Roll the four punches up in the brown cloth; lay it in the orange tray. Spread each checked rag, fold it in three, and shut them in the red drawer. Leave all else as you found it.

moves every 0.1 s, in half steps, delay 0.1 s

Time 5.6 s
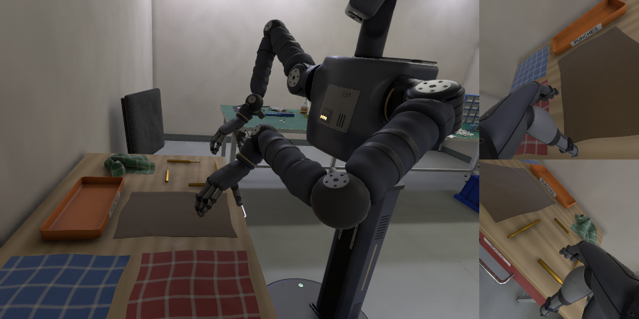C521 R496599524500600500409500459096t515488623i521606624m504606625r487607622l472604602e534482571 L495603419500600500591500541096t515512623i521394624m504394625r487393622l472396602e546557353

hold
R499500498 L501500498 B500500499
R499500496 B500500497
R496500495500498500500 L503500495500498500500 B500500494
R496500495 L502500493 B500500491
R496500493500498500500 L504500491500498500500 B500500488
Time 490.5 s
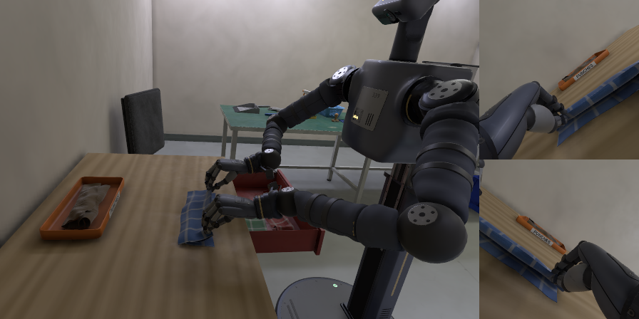C521 R485611463442581488421441485000t515539625i521552626m504553626r487547622l472549609e547575552 L489612408441581500581559499000t516461625i522448626m503452626r488453622l472451609e582564345

R508512502500500506500e502504500 L508514500500500506500
R504512502500500504500 L502512500500500504500e500506502
R500512500 L500512500500500502500e498502502
R500512500500500502500 L500510500500500502500
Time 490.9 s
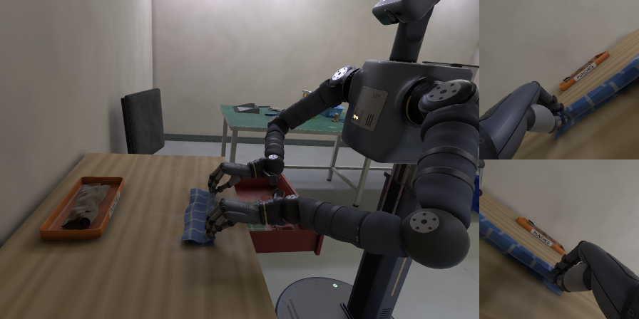C521 R488614463438577488424437485000t515539625i521552626m504553626r487547622l472549609e548576552 L491614408437578500578563499000t516461625i522448626m503452626r488453622l472451609e584566345

L502508500
hold
hold
R496498500t502518493 L496500500
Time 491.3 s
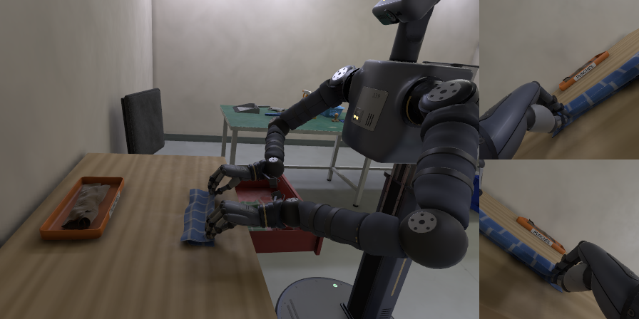C521 R488616463437577488425436485000t515539625i521552626m504553626r487547622l472549609e549577551 L491615409436577500577564499000t516461625i522448626m503452626r488453622l472451609e584567346

R492496500t501511496i500496498m500498498r500505500l499505501 L492498500t501489496i499505498m501499499r499495501l499495500
R492496500t501498498i501507500m500508499r500510500l498512501 L492496500t500502498i499494499m501489500r499490500l499488501
R494496498t500489499i500514500m500510498r499518500l500517500 L494496500t499512499i499488500m500480502r499479502l500482500
R496496498t500486499i500513499m500512499r500513500 L496496500t499514499i499485499m500483500r500485500
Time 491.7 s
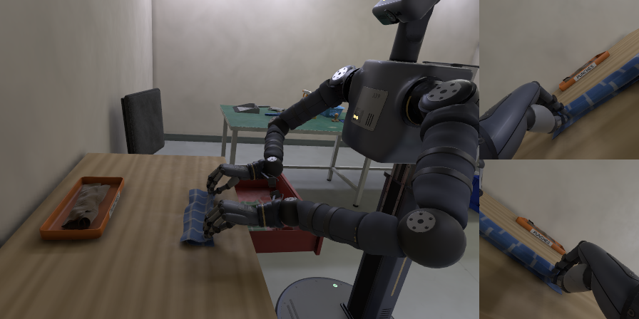C521 R487615463437577488425436485000t515539625i521553626m504553626r487549622l472551610e548577551 L490615409436577500577564499000t516461625i522447626m503450626r487451622l472449609e583567346

R498496500i500510499m500509500 L496496500t500512500r501490499l501493499
R498496500t500495500i500504500r501505500l501506500 L498496500i500495500m501498499l500495500
Rr500504500l500504500 Lt500501500r500498499l500497500
R500498500 L500496500t500500501r500499500
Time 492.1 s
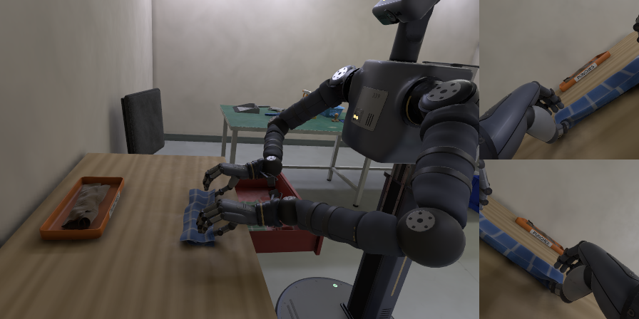C521 R486614463437577488425436485026t515526624i521567625m504567625r488565622l472567609e548576551 L489614408436577500577564499026t515474624i520432625m504432626r488433622l472433609e583566346

hold
R504498500 L504498500
R510498502 L510498500
R518498504 L518498500
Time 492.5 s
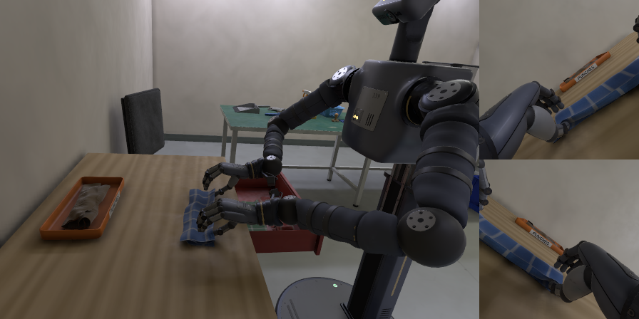C521 R486614463437577488425436485026t515526624i521567625m504567625r487568622l472570609e548576551 L489614408436577500577564499026t515474625i521432626m504433626r488432621l472430609e583566346

R524498505 L524498499
R528498505 L528500497
R528498505 L528500499
R526500505 L526498499
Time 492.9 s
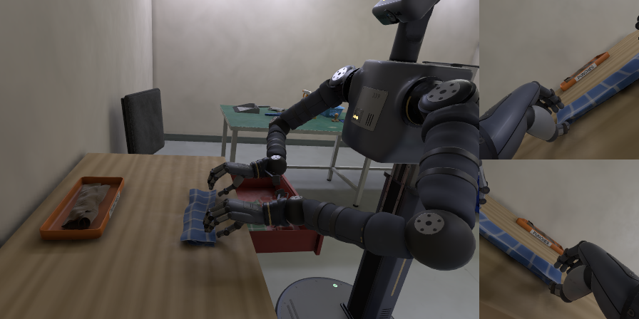C521 R491614464437577488425436485026t515526624i521567625m504567625r487568622l472570609e550577553 L494614408436577500577564499026t515474625i521432626m504433626r488432622l472430609e586566344

R526496505 L526496497e510492490
R526492507 L526492497
R524490507e502496508 L524490499
R524490507 L526488497
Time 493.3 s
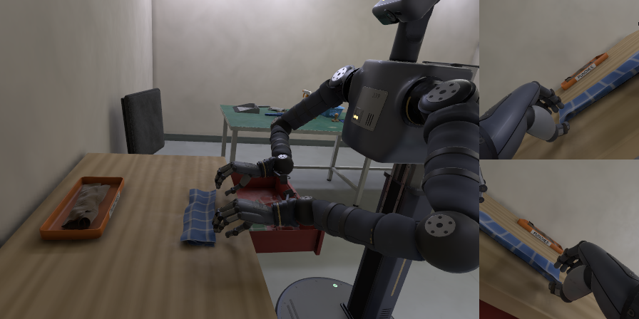C521 R497613465437577487425436485026t515526624i521567625m504567625r487568622l472570609e552578555 L500613408436577500577564499026t515474625i521432626m504433626r488432622l472430609e589565342

R524488507 L524488497
R516492504 L514492496
hold
L500500500
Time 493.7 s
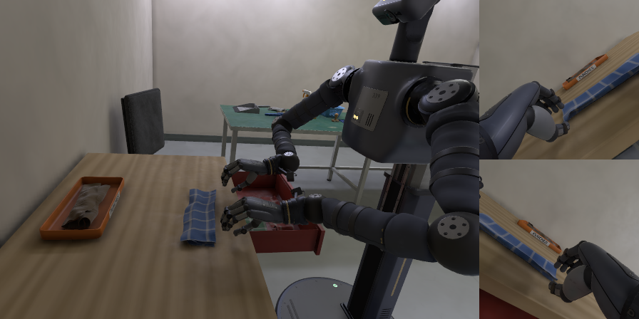C521 R501610466437577487425436485026t515526624i521567625m504567625r487568622l472570609e553577557 L504610407436577500577564499026t515474625i521432626m504433626r488432622l472430609e592564339

hold
R498498500500498500500t500496500i500505500m500504500r500504500l500504500 L498498500500502500500t500503500i500497500m500497500r500497500l500496500
R494490502500490498500t500487500i500513500m500513500r500511500l500513500 L494492496500512496500t500511500i500489500m500488500r500489500l500489500
R488484506502480494500t500485500i500515500m500515500r500512500l501512500 L488484492500522492500t500515500i500485500m500486500r500488500l501487500
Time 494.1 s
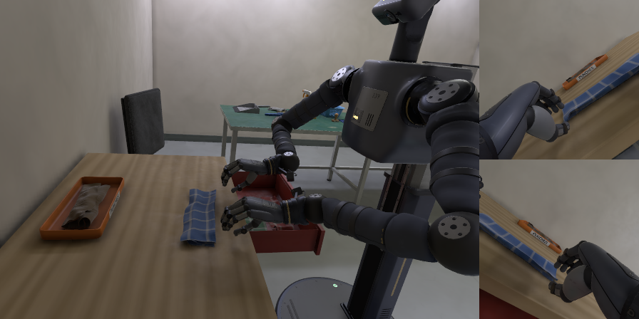C521 R501610466437577487425436485027t515526624i521568625m504568625r487569622l472571609e553577557 L504610407436577501577564499027t515474625i521432626m504432626r488432622l472430609e592564339

R484482508502474492500t500488500r500512500 L486480490498526492500m500488500r500488500
R482480506502472494500l500505500 L486480492498528492500r500493500l500494500
R484482504502472494500 L486482494498528490500l500496500
R484486502502474492500e487450530 L484486494498526490500
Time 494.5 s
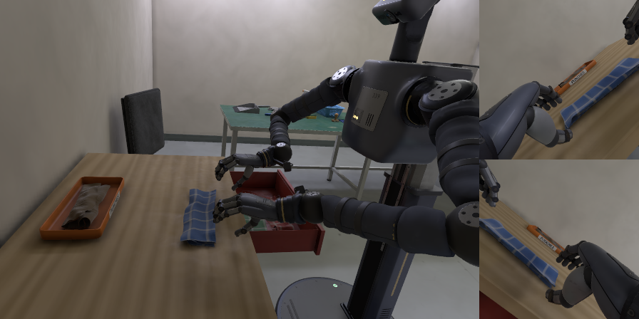C521 R498607467444580478426439470057t515511624i521583625m504583625r487583622l473583610e551568565 L502607406442581511579559484056t515488625i521418626m504418626r488418622l473416609e593555334

R484490502502474492500 L484488494498526490500t500501500
R484492502504474492500 L484492496496528490500
R484496502506474492500 L484496496496528490500
R484498500506472492500 L486498498496526490500
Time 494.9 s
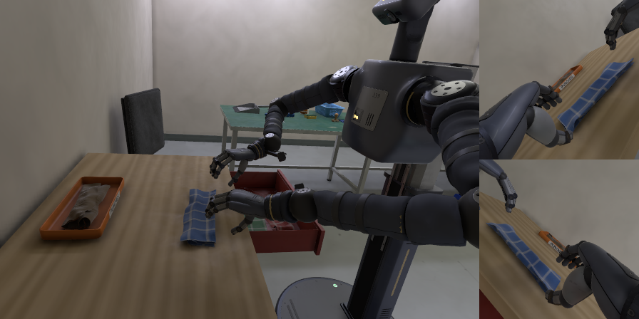C521 R495605467452583471430444457058t515510624i521583625m504583625r487584622l473586610e549559570 L499605405450585520579553469057t515489625i521417626m504417626r488417622l473414610e592547332

R484498498504472492500 L486498500494526490500
R484500498506474492500 L484498502492526490500
R484500496506474492500 L482498502492526490500
R484498494508474492500 L482500502492526490500
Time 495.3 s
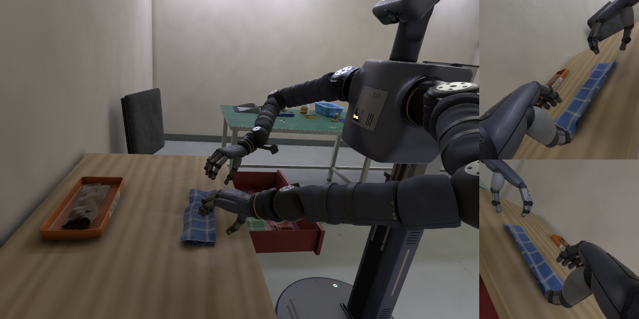C521 R492605467465587466438451438058t515510624i521583625m504583625r487584622l473586610e546550572 L496604405463589525573545449057t515490625i521417626m504417626r488417622l473414610e585538332

R484498494508474492500 L484500502492526490500
R484498492508474494500 L484500504490526490500
R484500492510474494500 L484500504490526490500
R484500494510474494500 L484498506490524492500
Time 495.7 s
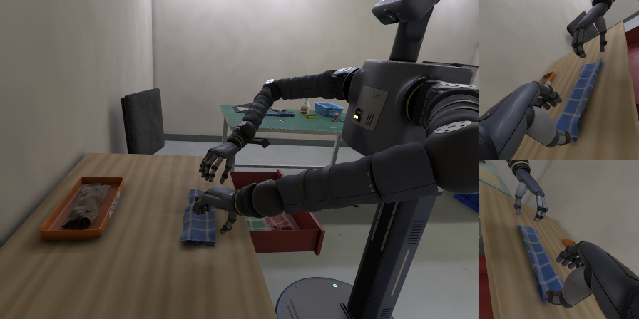C521 R489604465477591465450458424058t515510624i521583625m504583625r487584622l473586610e538539569 L493605405475593526564536433057t515490625i521417626m504417626r488417622l473414610e574527337

R484500494510474494500 L486500506488524492500
R486500492512476494500 L486500506488526492500
R486500492514476494500 L486500506490526494500e463488533
R486502492514476494500 L486502508490524494500e465496533
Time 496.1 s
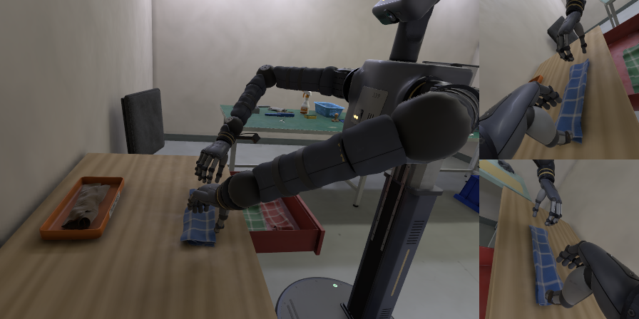C521 R486605464486594468462465414058t515510624i521583625m504583625r487584622l473586610e529524559 L490605406485596523554527420057t515490625i521417626m504417626r488417622l473414610e564520344

R486504490514476496500 L486506510488524494500e467496535
R486506490514476496500 L486508510488526496500
R486508490516476496500 L488508510488526496500
R488512490516476498500e482488437 L488510512488524496500
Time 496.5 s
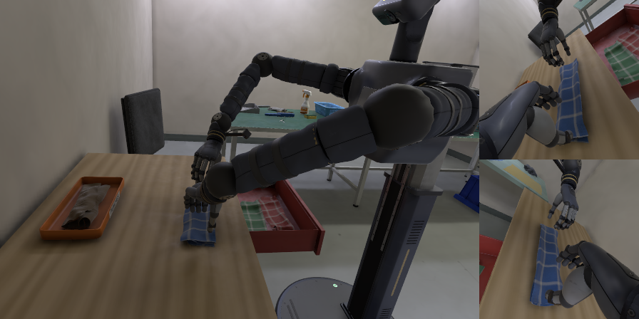C521 R483606462494597476478475406058t515510624i521583625m504583625r487584622l473586610e523513545 L487606408493598517539518410057t515490625i521417626m504417626r488417622l473414610e557520352

R490512488516476498500e485500446 L488514512488524496500e473516537
R490514488518476498500e487504446 L490516512488524498500e475522537
R490514488518478500500e489504446 L490514514488524498500e473518543
R490516488518480500500e491510452 L490514512488522498500e475516539
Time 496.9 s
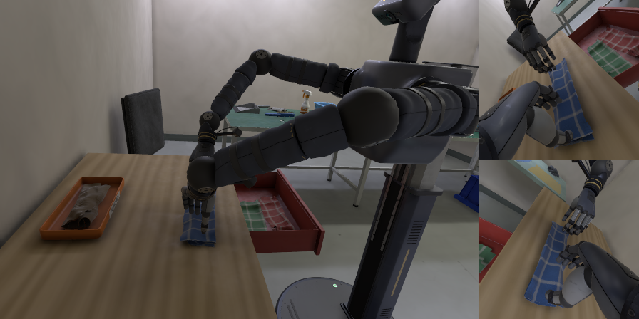C521 R481608460500599489498489401058t515510624i521583625m504583625r487584622l473586610e520512532 L484609410499600508519508402057t515490625i521417626m504417626r488417622l473414610e550523360

R494510492512486500500e495510472 L494508508492514500500e485512522
Re498504490
hold
hold
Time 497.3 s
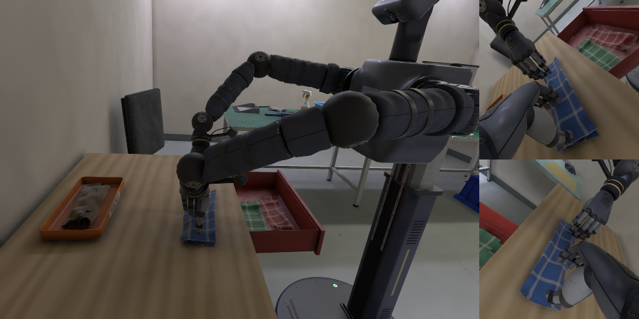C521 R479611458500600498508498400058t515510624i521583625m504583625r487584622l473586610e518513525 L483611411500600502508502400057t515490625i521417626m504417626r488417622l473414610e547525366

R504510500498502500500 L502512502
R508522500 L504524504500502500500
R508526502500502500500e500520508 L504524504
R506520500e500518508 L502518504
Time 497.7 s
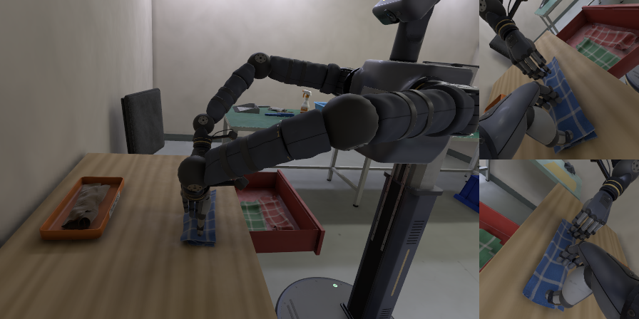C521 R480613458500600497507497400058t515510624i521583625m504583625r487584622l473586610e518515525 L483613412500600502507502400057t515490625i521417626m504417626r488417622l473414610e547527366

R504514500e500520510 L502516502
R500510500e500516506 L502512500
R500512500e502516508 L502512500
R500508500 L500508500
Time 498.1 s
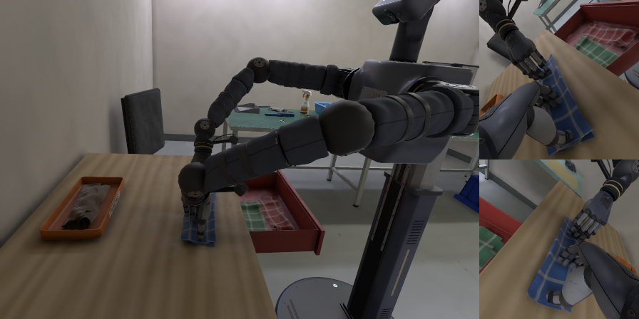C521 R481617459500600498507498400058t515510624i521583625m504583625r487584622l473586610e518519527 L484617412500600502507502400057t515490625i521417626m504417626r488417622l473414610e547530367

R500504500
hold
hold
Lm499499500
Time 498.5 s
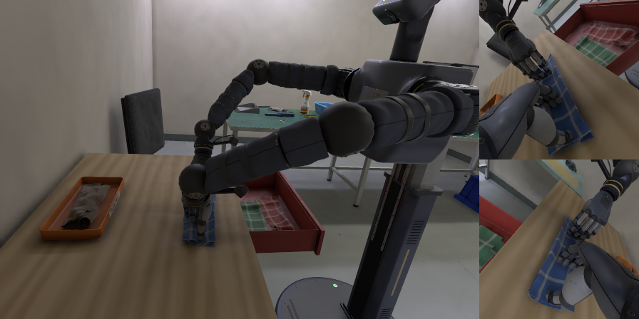C521 R481617458500600498507498400058t515510624i521583625m504583625r487584622l473586610e518521528 L484617412500600502507502400058t515490625i521417626m504417626r488416622l473414610e546530367

Lt501499499m499499499
Rt500507500i500495500m500495500r500495500l500497500 Lt500495500i500504500m500505500r500505500l500504500
R500504498 L498504502
R500502494i500495500r500495500e500508502 L498502506t500495500i500504499r500505500
R500502492t500505500i500495500m500495500r500495500l500497499e500510502 L500502508t500495500i500505500m500505500r500505500l500503500
